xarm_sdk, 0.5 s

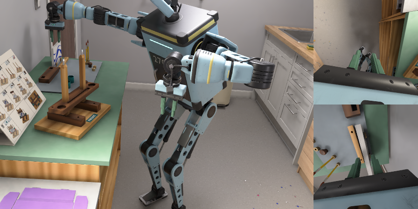R 348 -809 166, 0 0 -100, 78 -63 0, 31. L 381 328 180, 0 -1 -100, 50 -86 0, 32. Base. Camera 1156 1114 765, -60 -66 -45, -77 64 8
right.set_servo_cartesian([347.7, -808.5, 166.2, 179.9, 0.0, 51.3])
right.set_gripper_position(238)
left.set_servo_cartesian([381.2, 328.1, 179.6, 179.8, 0.3, 30.3])
left.set_gripper_position(246)
base.move(0.0, 0.0, 0.0)

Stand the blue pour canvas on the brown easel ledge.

right.set_servo_cartesian([347.9, -808.3, 145.4, 179.9, 0.0, 51.3])
